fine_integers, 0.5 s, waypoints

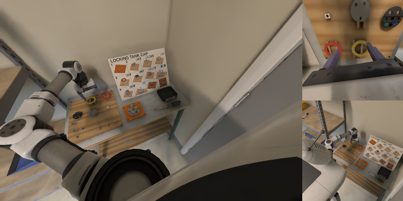R 842 147 873, -1 -1 -100, -20 98 -1, 83. Base. Camera 240 -32 1389, 59 -27 -76, -41 -91 0
84186,14688,87348,3226,-31147,140,8265,0,0,0

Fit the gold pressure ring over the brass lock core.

86765,17844,84246,3647,-31222,93,8265,0,-1,-1
